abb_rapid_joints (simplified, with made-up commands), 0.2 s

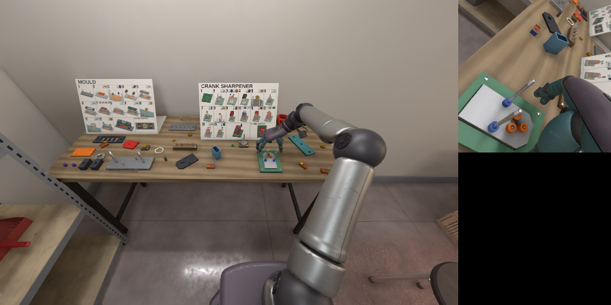R joints 30 56 32 58 12 78 -103, 629 -46 830, 0 1 -100, 0 100 1, 96, tips 15 -11 123, 22 103 125, 5 99 126, -10 40 66, -21 39 60. Torso joints 529. Base. Head 0 45. Camera 24 153 1417, 71 0 -71, 0 -100 0
MoveAbsJ [30.4,55.6,31.6,58.2,11.7,77.9,-102.7], v10, fine, tool0;
g_MoveTo 96.0;
Set_thumb [15.4,-10.7,123.5];
Set_index [21.6,102.9,125.2];
Set_middle [5.0,98.8,126.5];
Set_ring [-9.8,40.1,66.1];
Set_little [-21.5,38.8,59.7];
Set_torso [528.9];
Set_base [0.0,0.0,0.0];
Set_head [0.1,44.8];

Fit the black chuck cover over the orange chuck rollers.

Set_thumb [15.5,-12.1,123.4];
Set_index [23.4,106.0,123.7];
Set_middle [6.6,105.9,125.5];
Set_ring [-9.8,40.1,65.9];
Set_little [-21.2,38.8,59.8];
Set_base [0.1,0.1,0.0];
